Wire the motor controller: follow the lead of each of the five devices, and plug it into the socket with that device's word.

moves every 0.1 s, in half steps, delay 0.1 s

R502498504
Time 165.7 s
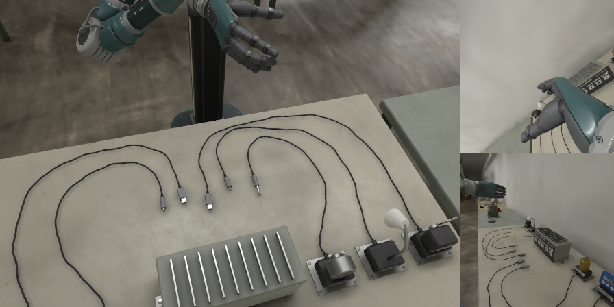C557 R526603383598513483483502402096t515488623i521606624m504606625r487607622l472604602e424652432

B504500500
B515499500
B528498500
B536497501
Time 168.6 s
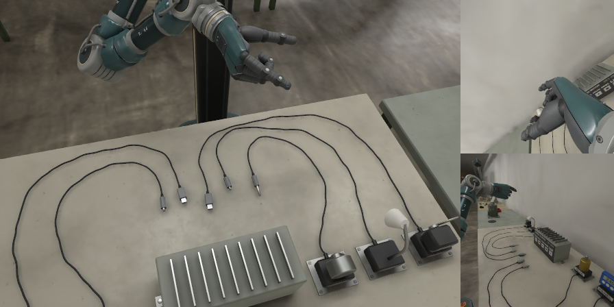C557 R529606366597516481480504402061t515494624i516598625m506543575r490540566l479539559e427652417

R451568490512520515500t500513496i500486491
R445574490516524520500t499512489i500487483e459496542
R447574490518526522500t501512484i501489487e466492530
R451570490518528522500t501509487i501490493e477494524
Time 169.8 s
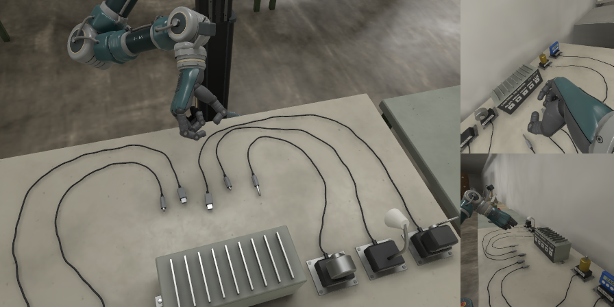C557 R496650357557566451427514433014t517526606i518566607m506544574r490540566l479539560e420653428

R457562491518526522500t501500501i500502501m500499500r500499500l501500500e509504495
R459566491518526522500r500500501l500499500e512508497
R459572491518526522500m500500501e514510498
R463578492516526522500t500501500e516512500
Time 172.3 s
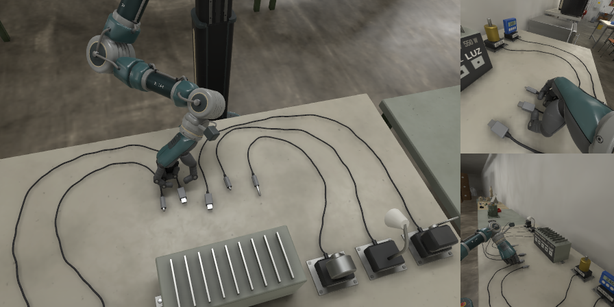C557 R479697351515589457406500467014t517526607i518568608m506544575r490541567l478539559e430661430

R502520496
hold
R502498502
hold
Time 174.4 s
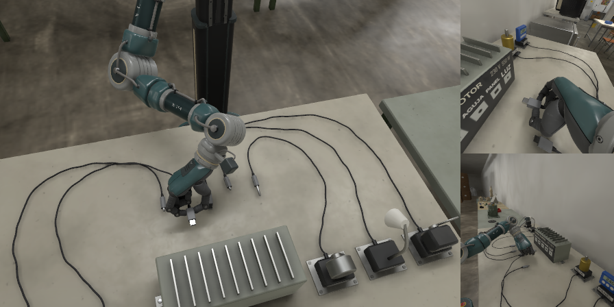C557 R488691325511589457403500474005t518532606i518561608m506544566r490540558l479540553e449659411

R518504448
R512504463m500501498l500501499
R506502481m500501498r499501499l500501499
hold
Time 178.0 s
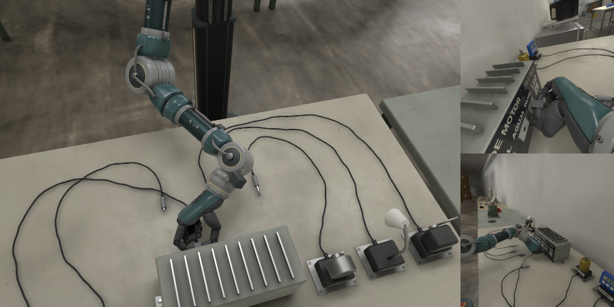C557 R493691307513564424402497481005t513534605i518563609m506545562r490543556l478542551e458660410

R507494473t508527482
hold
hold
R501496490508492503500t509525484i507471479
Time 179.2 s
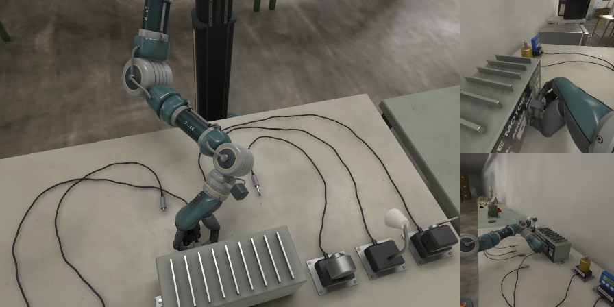C557 R493691308514578440404497473006t517532607i519560609m506545561r490544555l478542550e456658407

Rt501505498i500493497
Rt500503498i500495497
R501498508t500501499i500498499
R499496512500502502500t500499500i501500500
R496482522i501501500
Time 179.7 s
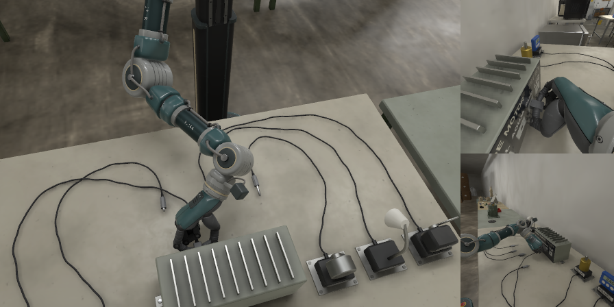C557 R493691308514578440404497473006t517532607i518561609m506545562r490544556l477542551e456658407

R494468532500500500500t500498500i501502500e475498505
R496458550502498500500t500497500i500502499e469500511
R503460567504498500500t500496500i499505499m500499504r500499502l500500501e470506517
R519476585508498501500t500498500i499503499m500498507r500497504l501498505e481514524
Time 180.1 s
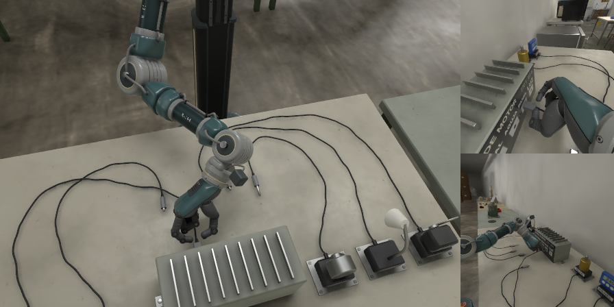C557 R492684316514579440404496473010t517529607i519564609m506545562r490544556l477542551e450659410

R531496598512496501500i499502499m500499508r500497507l501499503e491518527
R539510605514496502500m500500506r500499504l501498505e499522530
R541512605514496502500m500500505r500500502l500500503
R541512605514494504500r500500502l500500503
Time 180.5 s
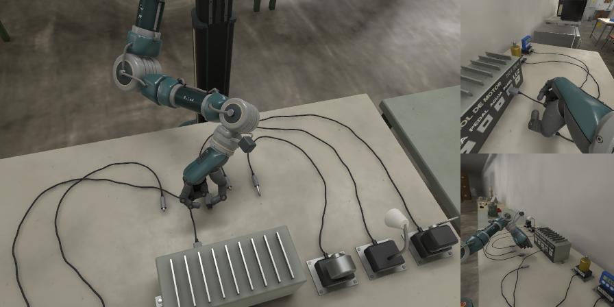C557 R498684337515584448404498470012t517527607i518566608m506544571r490541562l478540556e449663417

R541514603514494504500m500500502
R537528597512496501500i500499500r500500502l501500502
R531538582510498501500r500500502
R520542551r500500502
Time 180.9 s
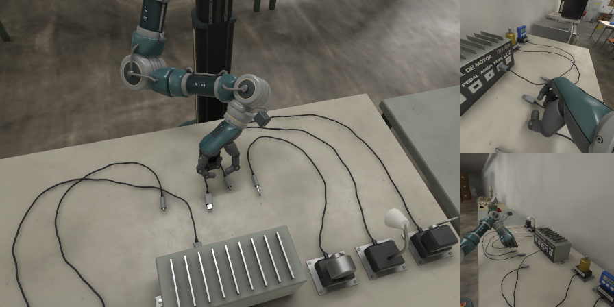C557 R506688358515588456406500467012t517527607i518566608m506543574r490541564l478540559e452669425

R510538521l500499501
R501524506
hold
hold
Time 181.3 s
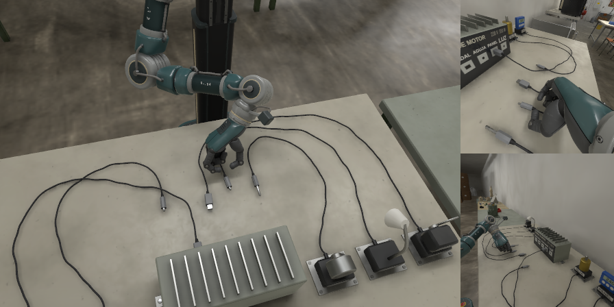C557 R507695363515589457406500467012t517528607i518565608m506543574r490541566l478539560e452670428

R502498502
R502502500
R505514489500498500500e499496492
R508526479e503496490
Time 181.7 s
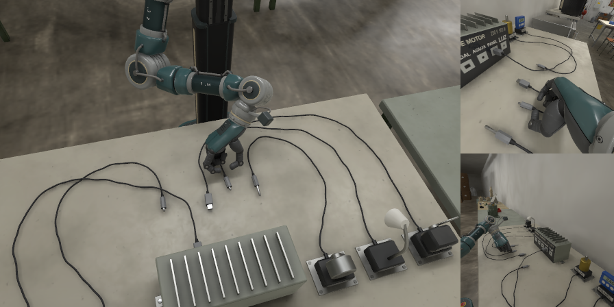C557 R508696362515589457406500466012t517528607i518565608m506543574r490541566l478539560e452670427

R508532479500498500500e505498494
R507530489
R504516496
R502504502
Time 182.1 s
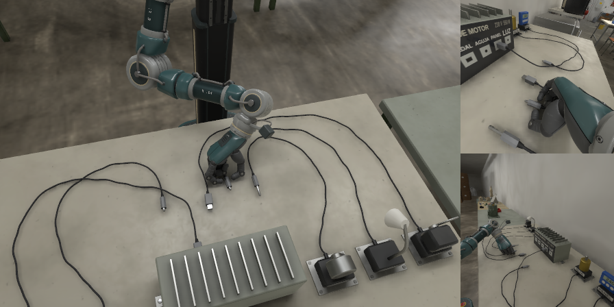C557 R509702358515589458406500466012t517528607i518565608m506543574r490541566l478539560e453670426

hold
hold
Rt500503500i500497500
Rt500505499i500495500
Ri500495500
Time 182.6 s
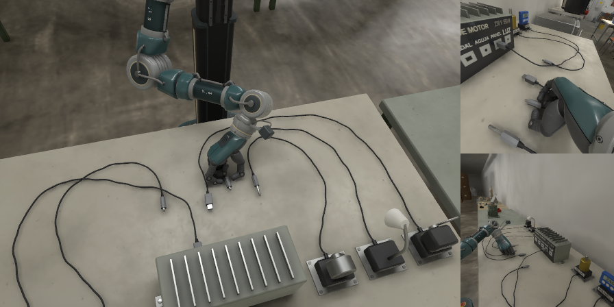C557 R509702358516589458406500465008t517530607i518563608m506543574r490541566l478539560e454670427

Rt500503500i501495500
Rt500502500i501495500
Rt500502500i501495500
Rt500499499i500498499
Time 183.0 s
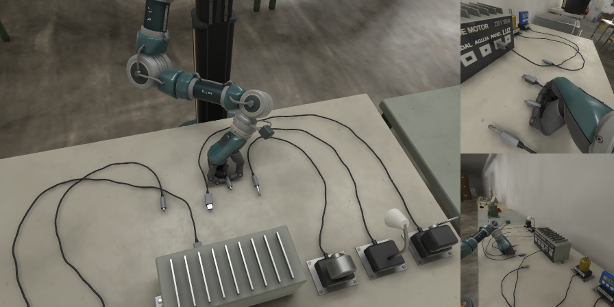C557 R509702358516589458406500465003t517533607i519558608m506543574r490541566l478539560e454670427

Rt501504497i501496496m500500498r500500498l501500498
Rt501508495i501493494m500500497r500500497
Rt501509496i501492496m500500497l501500497
R500496502t501509496i502491496m500500497r500500497
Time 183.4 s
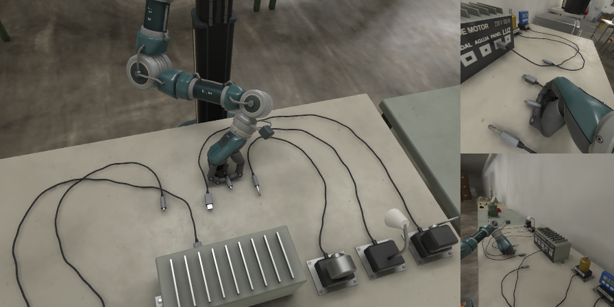C557 R509702358516589458406500465002t518534605i519557607m506543572r490541564l479539558e453670427

R496480498m500500497r500500497l501500497
R493460493t501509496i502490495m500500497
R487440487500500496500m500500497r500500497l500500498
R478432479501502494500m500500497l500500498
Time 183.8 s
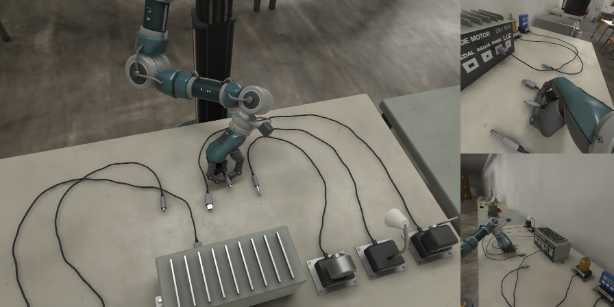C557 R508697357516589458406500465001t518534606i520557608m506544568r490540560l479539555e453669426

R460440461503504490500e475478473
R444456443505506489500m500500497r500501498l500501498e465474472
R431476430506506485500e460476479
R424490423506506483500e461478486
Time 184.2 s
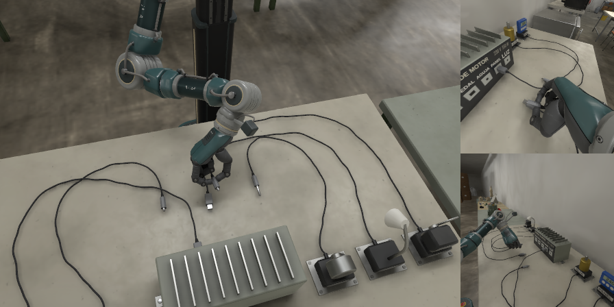C557 R496686345523589460405510469001t518534606i520557608m507544564r490541558l479540552e446664420

R422496421506506483500m500501499r499501499l500501499e465476486
R424498421506506485500e472476483
R438504423504506486500e487478476
R456510425503506488500r500501499l500501499
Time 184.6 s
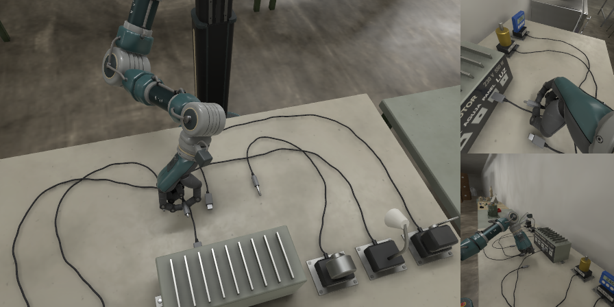C557 R482686329531588463406522474002t518534606i520557608m506544563r490542557l478541552e441660417

R479516433
R500520444
R511518457
R512514469
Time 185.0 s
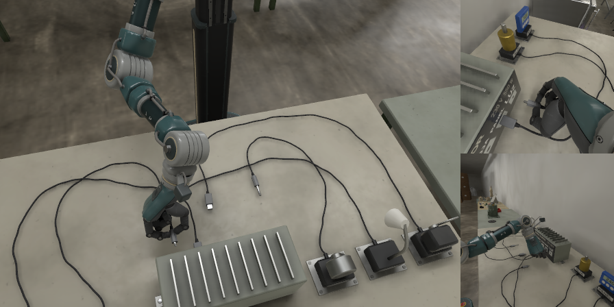C557 R479690315534587464407526476002t518534606i520557608m506545563r490542556l478542551e444657411

R508508485
R502502496
hold
hold
R500500498504504500500
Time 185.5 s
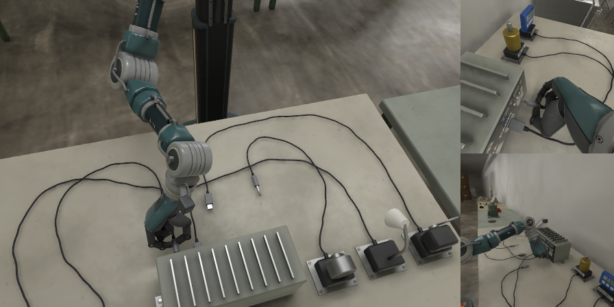C557 R480691312533587464406526476002t518534606i520557608m506545563r490542556l478542551e448656408

R498502496508506501500
R500500496
hold
hold
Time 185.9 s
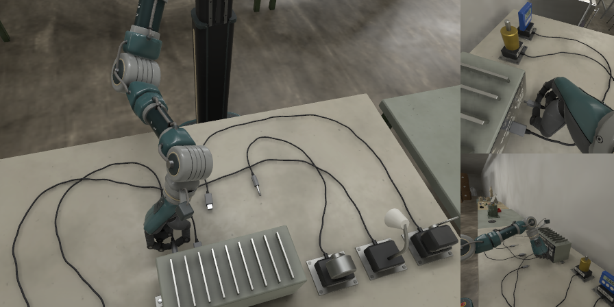C557 R479692311532588466406526479002t518534606i520557608m506545563r490542556l478542551e450655406

hold
hold
R502500500502500502500
R502500498504500502500
R502498496
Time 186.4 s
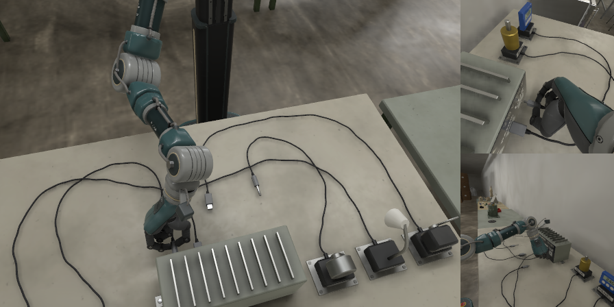C557 R479692311531589466406526479002t518534606i520557608m506545563r490542556l478542551e450655406

R502496496
R502498496
R502498496
R505498494t502510495r500501500
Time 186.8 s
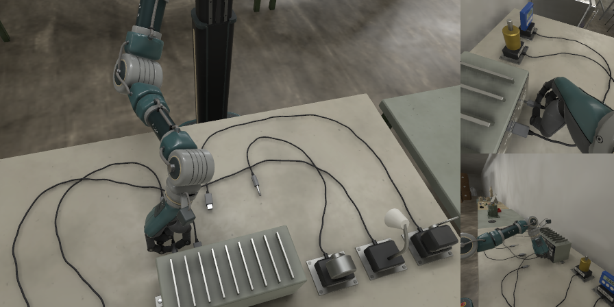C557 R480692309531589467405525480002t518534606i520557608m506545563r490542556l478542551e451654404

R505498494
R503498494
hold
hold
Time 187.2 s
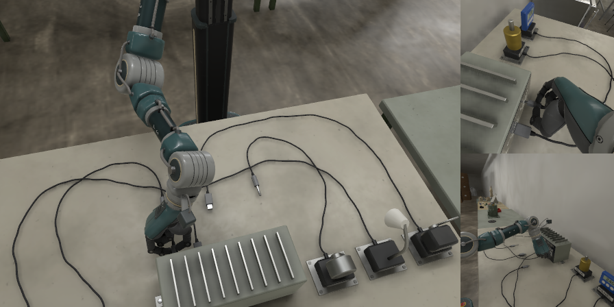C557 R480692308531589467405525480002t517534606i520557608m506545563r490543556l478542551e452653404

R502498498
Rt503512494i501488493
Rt504519489i503482488l501500501
R504496496500502500500t504521487i503480486
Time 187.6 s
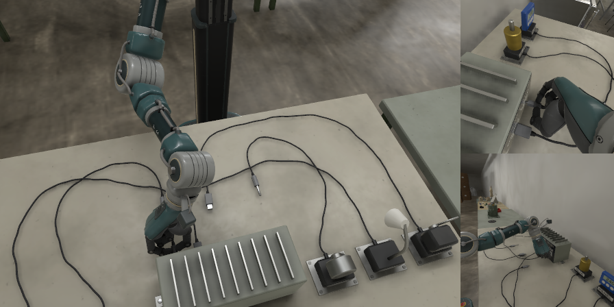C557 R480692308531589467405525480002t517534606i520557608m506545563r490543556l478542551e452653404

R505496494t505522486i504479485
R505498491500504500500
R508498487500506500500t505522486
R508498485500506500500l500500499
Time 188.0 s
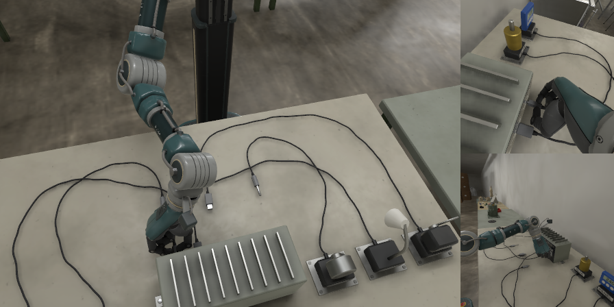C557 R480692308530589467405526482001t517535606i518557608m506545563r490543556l479542551e454653403

R508496481500504500500
R508496479498504500500t504521487i505478485
hold
hold
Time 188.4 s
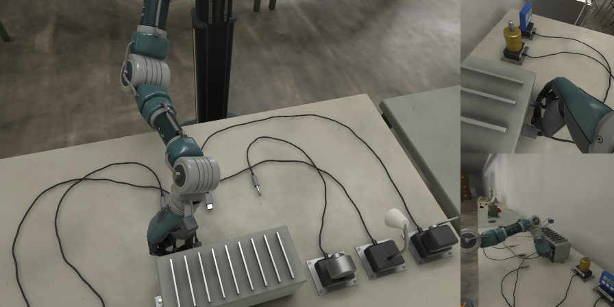C557 R481692306529589466404525485001t515535605i518557608m506545563r490543556l478542551e456652401

R507498489500500500500
hold
hold
R502498496500494500500t505519488i505479486
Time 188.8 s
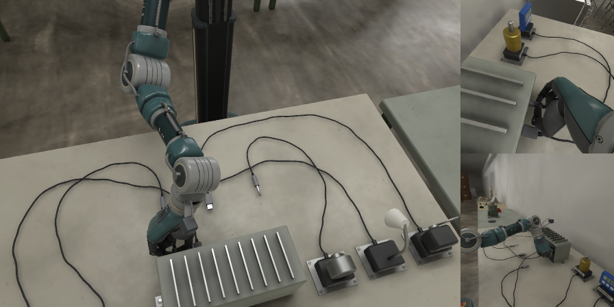C557 R481692306529589466404525486001t515535605i518557608m506545563r490543556l478542551e457652401

R498498502500488500500t505515491i504483489m500501499r500500499
R498498504t504511494i503487492
R500498504t503509496i502489495
R502498504t502507497i502491496
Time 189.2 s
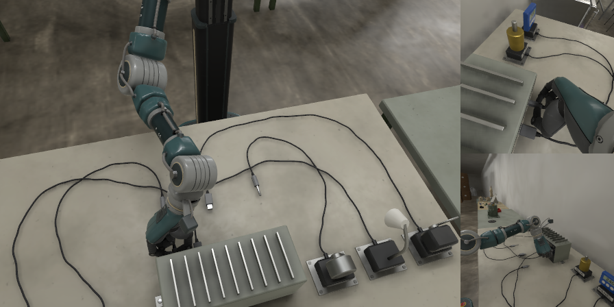C557 R481692306531589467405525481002t516535606i518557608m506545562r490543555l478542550e454652402

R501498506t502506497i502492496
Rt501505497i501493497
Ri501494497
Rt500504498i500495498m500500501
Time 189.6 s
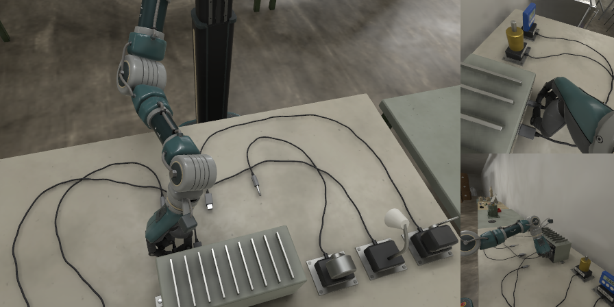C557 R480692306531589467405525481002t517534606i519557608m506546562r490543555l478542550e454653402

Rr500500501l500500501
Rt500503498i500496498
R499500508t500501499i501499499r499500500
R499496512t500499500i501500500m500500499r500500499l500500499
R496482522i500501500e479500506
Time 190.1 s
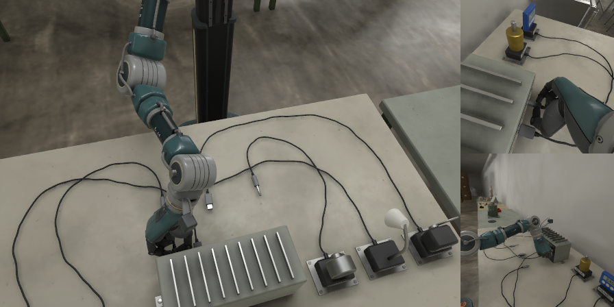C557 R480692307531589468405525480003t517534606i519558609m506546563r490543556l478542551e454653403

R494468534t500498500i500501500
R500458552498500504500t500497500i500502499
R512460570495502509500t500493500i499508499m500499504r500500503l500500501
R530478588492502515500t500494501i499508499m500499506r500499504l501498505
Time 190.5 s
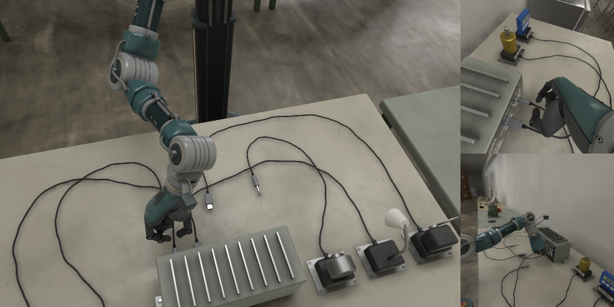C557 R480684317528590466404522481009t517530606i519562608m506545563r490543556l478542550e447655407

R547500600490504519500t500497500i499506500r500498507l501498504
R555510603490504521500m500500506r500499503l501498506
R557514601490504521500m500500506r500497504l500500503e514528534
R554526595492504517500m500499505r500498503l500500503e517526532
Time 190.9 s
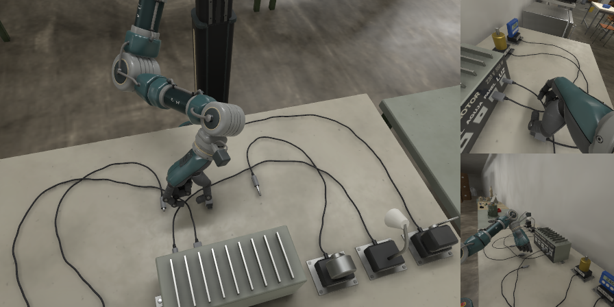C557 R489684336516590459402509482014t517526607i518567608m506544570r490541561l478539556e448661414

R545538584494504513500m500499503r500499503e519526532
R528542553497502508500l500500502
R513540524r500501501
R503526506r500501501l501500501
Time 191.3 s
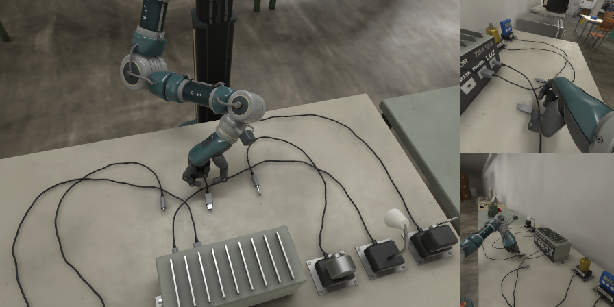C557 R496692350508589455401500483014t517526606i518568608m506543574r490540565l478539559e451666421

hold
hold
hold
R503514488
R507528477
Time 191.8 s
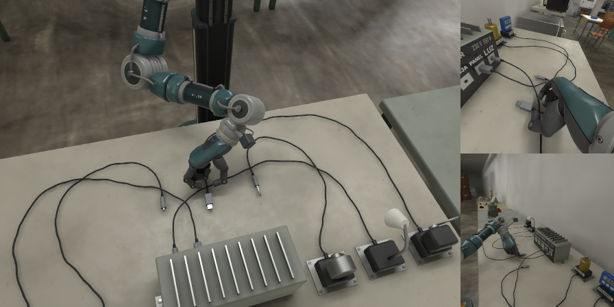C557 R496695350508589455401500483014t517526606i518568608m506543574r490540566l479540559e452667422

R506534479
R505530489
R502518496
hold
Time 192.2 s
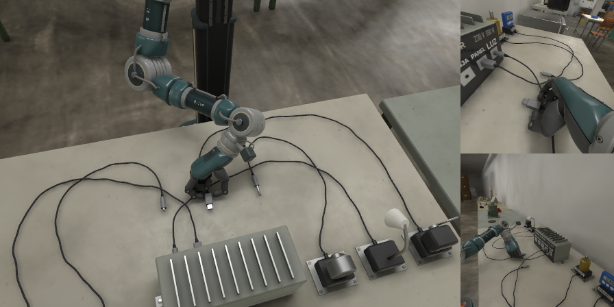C557 R497701345508589456401500483014t517526606i518568608m506543574r490540566l479540559e454667422

hold
hold
Rt500505500i500495500
hold
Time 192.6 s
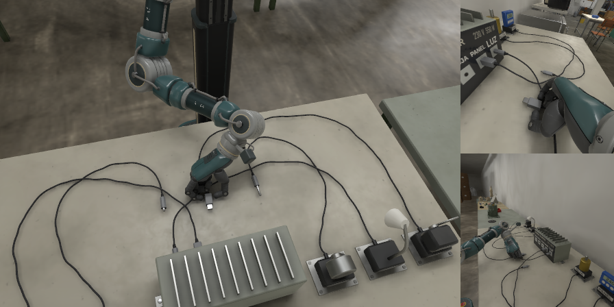C557 R497702345508589455401500483014t517527606i518567608m506543574r490540566l479540559e454667422

Ri500495500
Rt501502500i501495500
Ri501494500
Rt500499499i500497498
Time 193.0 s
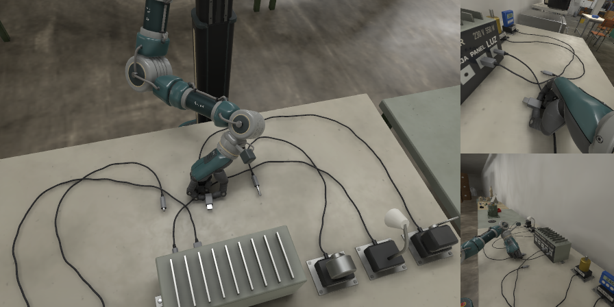C557 R497702345508589455401500483006t518531607i518561609m506543574r490540566l479540559e454667422

Rt500505497i501493496m500500498r500500498l500500499
Rt501510496i502490495m500500497r500500497l500500497
R502494502494500499500t501511496i502489495m500500497
R502482502484500496500m500500497r500500497l501500498
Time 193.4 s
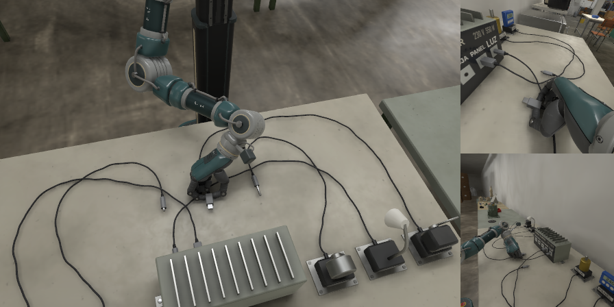C557 R497702345508589454401500483005t518531606i518560608m507543571r490540563l479540557e454667422

R504470502474498495500t501511495m500500497r500500497l501501498e477498509
R504460502469498492500m500500497l501501498e475498509
R508452501469498492500i502488494m500500497r500500497l500500498e481498508
R514448500473498493500m500500497l500500498e493502507
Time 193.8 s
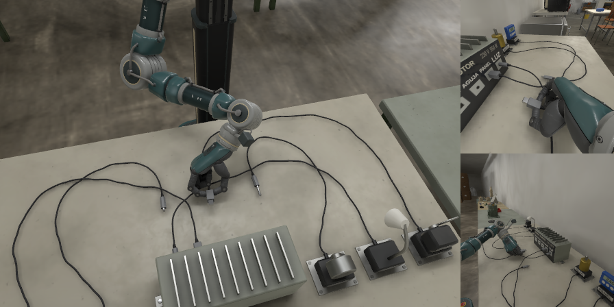C557 R498695344512579439402502482005t518532607i518560609m507543568r491540560l479540555e450667424

R529454495480496496500m500500497r499501497l500500498e519510508
R546468487490496499500e544510499
R553484476498496502500m500501498l500501498
R546498465500496502500
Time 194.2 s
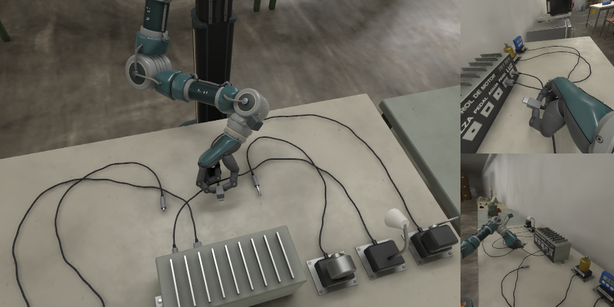C557 R505686342516571431402502479005t518532607i518560609m507543565r490541557l479541552e454669425

R533506459502496500500m500501498r500501499l500501499
R523508458504496500500
R516508462512496503500
R514508463521496506500r500502499
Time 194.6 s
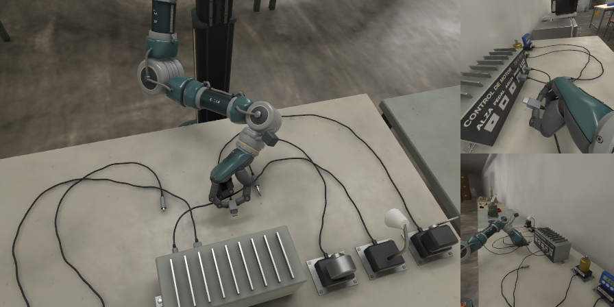C557 R512688332517574435403501476006t518532607i518560609m507545563r490542556l478542551e464667418

R512508463529498509500
R512508463533500510500e544466449
R512506469529500507500
R508502479520500504500
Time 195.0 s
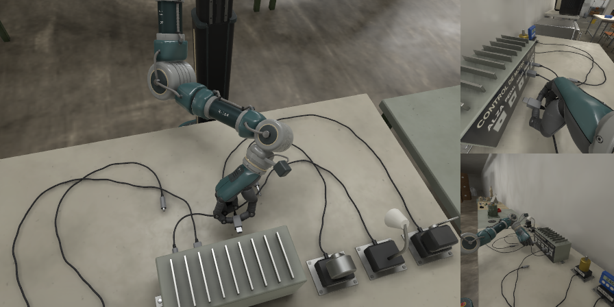C557 R514690325512586451403500476006t518532607i518560609m507545562r490543556l478542551e471662411

R505500491
R502498498502500500500
hold
hold
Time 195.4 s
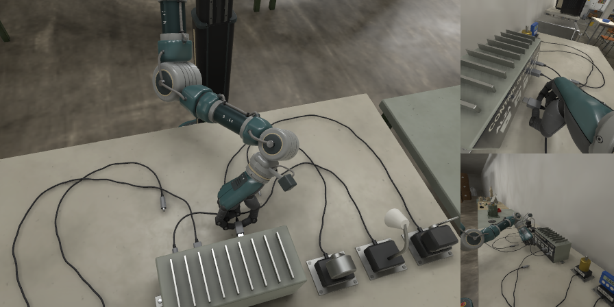C557 R515691323511589457403500476006t518532607i518560609m507545562r490543556l478542551e475659407

hold
R503500494502492504500
R502500486505486509500
R501500488503490508500
R503498494
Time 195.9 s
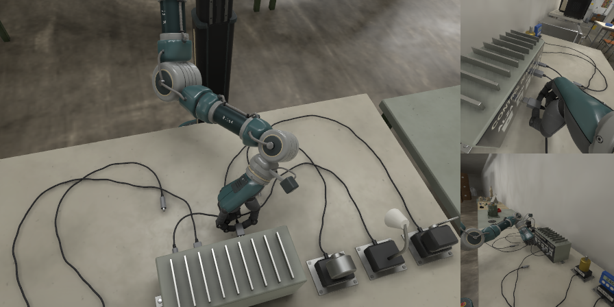C557 R515691320510591459405497470006t518532607i518560609m507545562r490543556l478542551e475657405

R502498496500498500500
R503498494
R503498494
R505498494
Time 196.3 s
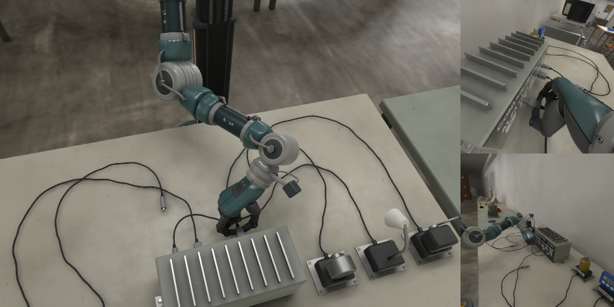C557 R515691319510591459405497469006t518532607i518560609m507545562r490543556l478542551e475657405

R505498494
hold
hold
hold
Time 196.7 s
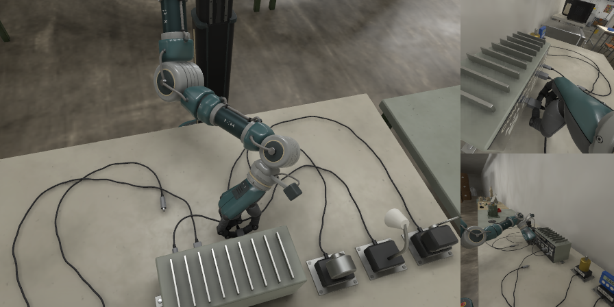C557 R516691318510591459405497469006t517532607i518560609m507545562r490543556l478542551e476656404

hold
hold
hold
hold
R502498502
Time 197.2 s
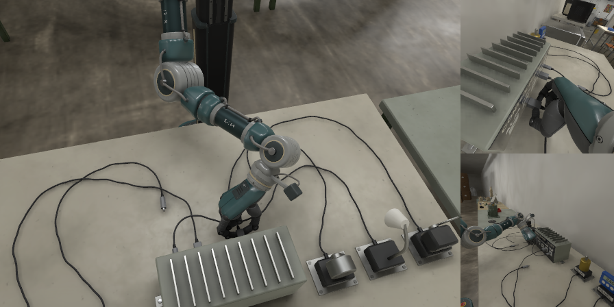C557 R516691318510591459405497469006t518532607i518560609m507545562r490543556l478542551e476656404

R504498502t502518490i504481488m500500501r500499501
R506498501498500500500t503527482i506474480l500500501
R506498497484502496500t504529480i507472478
R507498493469504492500i507472477l501500500
